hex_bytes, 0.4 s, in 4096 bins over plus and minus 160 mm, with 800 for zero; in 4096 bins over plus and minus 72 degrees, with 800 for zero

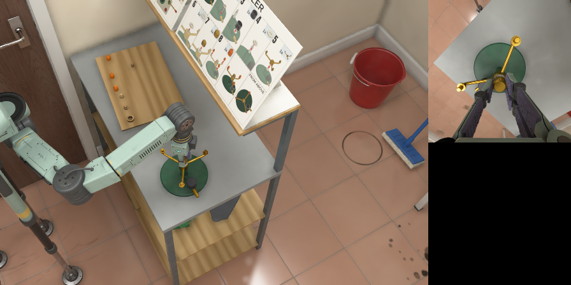R -78 1482 852, 1 100 0, 20 0 98, 24. Base. Camera 1601, 1 85 53, 100 -2 0

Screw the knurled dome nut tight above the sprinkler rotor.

800800800803804CECE5B800800800
